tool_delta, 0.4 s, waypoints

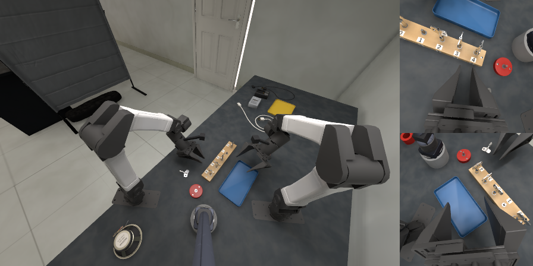R 186 526 278, -64 72 -26, -43 -5 90, 75. L 8 573 322, 56 76 -33, -48 -3 -87, 25. Camera 641, 0 76 65, 100 0 0

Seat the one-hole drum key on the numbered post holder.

R500500500 L448560477511481487500
